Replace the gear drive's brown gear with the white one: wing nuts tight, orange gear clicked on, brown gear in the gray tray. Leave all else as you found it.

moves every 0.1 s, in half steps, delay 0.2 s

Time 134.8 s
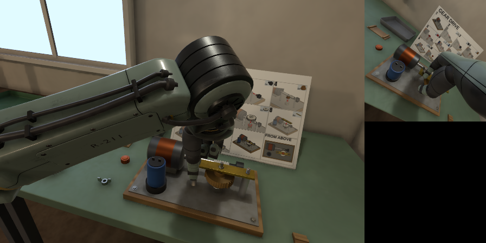C528 R516572339500600500526500597011t519534649i521575650m508553589r487549579e432531287

R456500533
R441500504500500500500i498505501
R453500472i499503501
R479500447
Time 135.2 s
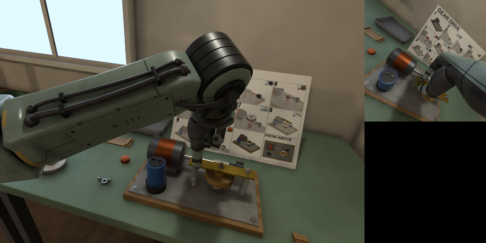C528 R511572346500600500526500596013t519534649i520579650m508553589r487549579e427534289

R519500449i500497499
R548500469i500495499
R554500503i500495499
R544498536i500498499
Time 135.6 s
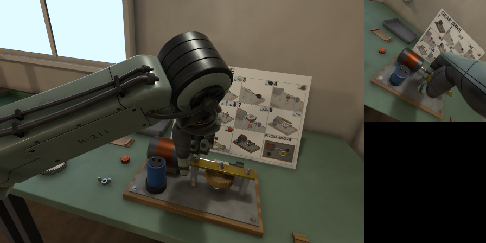C528 R511572336500600500526500597013t519534649i520579650m508553589r487549579e427534286

R510498553
R475500550i499504500
R450500524i498506501
R443500494i498506501
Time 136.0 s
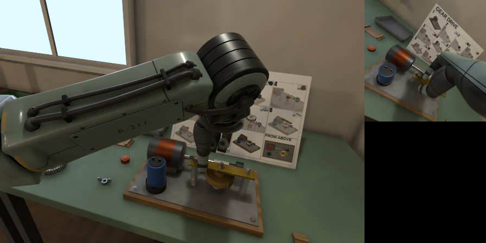C528 R516572344499600500526500597010t519534649i521574649m508553589r487549579e431531290

R461500462
R490500445
R526500454i500496500
R551500476i500494500
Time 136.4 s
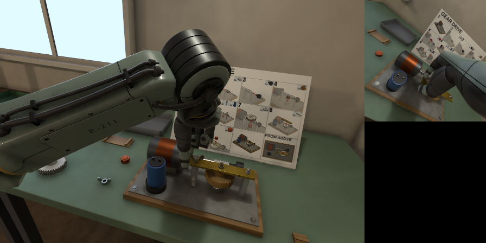C528 R507572341500600500526500596015t519534649i520584650m508553589r487549579e424536286

R551500512i500494499
R536500541
R506500547i499502500
R480500537i499503501
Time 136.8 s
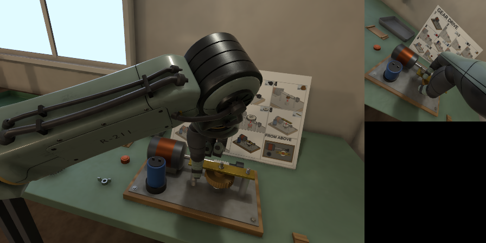C528 R517572341499600500526500597011t519534649i521576649m508553589r487549579e432530288

R469498521
R468498505i500501500
R476500495
R483500494
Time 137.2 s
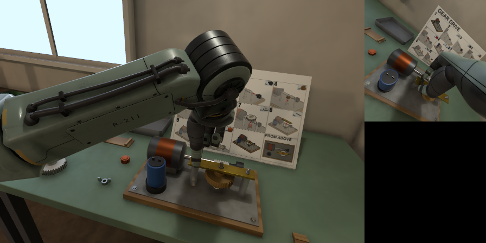C528 R511571346500600500526500596013t519534649i520578650m508553589r487549579e428533290

hold
R498500499
hold
hold
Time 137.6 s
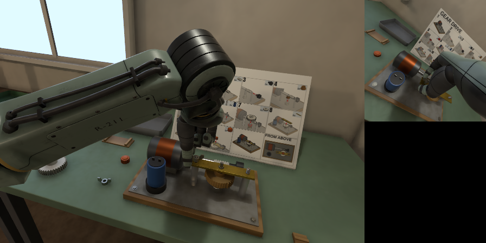C528 R509572345500600500526500596013t519534649i521578650m508553589r487549579e426534289

hold
hold
R500502500
hold
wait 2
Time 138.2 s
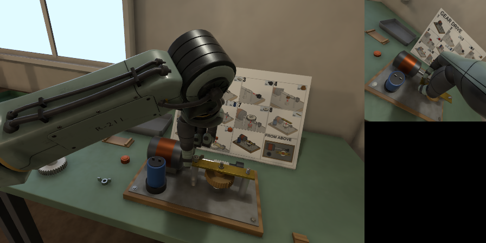C528 R509572345500600500526500597013t519534649i521578650m508553589r487549579e426534289

R505498508
R513496517t500503500i500499500
R525500513t500506500i500496500
R533504504
R529502498t500504500i501495500
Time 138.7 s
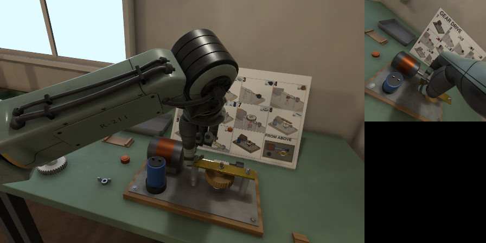C528 R511571347500600500526500597011t520535649i521578650m508553589r487549579e430532291

R518502498t500503499i500498499
R509500499t501506498i501494498m500500497r500500497
Rt500499500i500501500m499500500r500500501
Rt500501500i500499500m499500500r500500501
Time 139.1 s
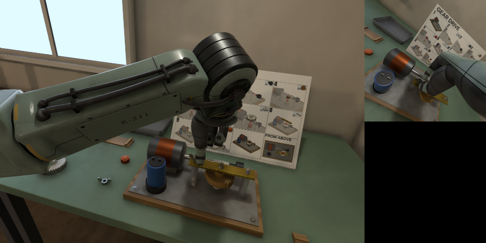C528 R517572347499600500526500597001t520542648i521571649m508553589r487549579e433529291

Rt499497501i499504501m500500502
Rt500502501i500499501
Rt500503500
Rt500505500i500496500
Rt500505500i501495500
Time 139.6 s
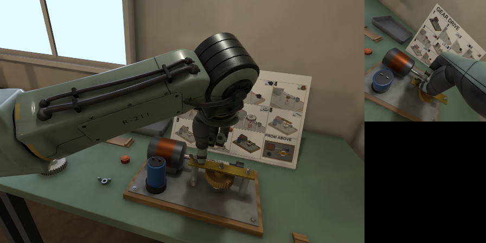C528 R517572347500600500526500597000t520543649i521572650m508553590r487548579e433529291

Rt500504500i501495500
Rt500505500i501495500
Rt500501499i500499499
Rt500505498i500496498m500500498r500500499
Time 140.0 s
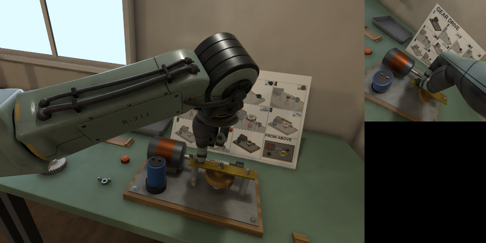C528 R517572347500600500526500597000t520547649i522567651m508553590r487548579e433529291

Rt501506498i501494498m500499496r500500496
hold
Rm500500496r500500496
Rt501506498m500500496r500500497
